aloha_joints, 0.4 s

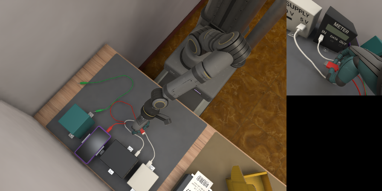R joints -67 32 -71 123 75 20 -34, 503 29 49, 4 16 -99, 94 -34 -1, 6, tips 15 25 90, 15 49 92, 6 38 52. Torso joints 518. Base. Camera 649 143 1158, -24 -18 -96, -64 77 1
[-1.171, 0.561, -1.236, 2.149, 1.305, 0.356, -0.590, 0.07, 0.015, 0.025, 0.090, 0.015, 0.049, 0.092, 0.006, 0.038, 0.052, 0.518, 0.000, 0.000, 0.000]

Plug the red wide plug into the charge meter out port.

[-1.282, 0.969, -1.415, 2.037, 1.185, 0.510, 0.238, 0.00, 0.016, 0.038, 0.084, 0.018, 0.037, 0.084, 0.006, 0.038, 0.053, 0.518, 0.000, 0.000, 0.000]
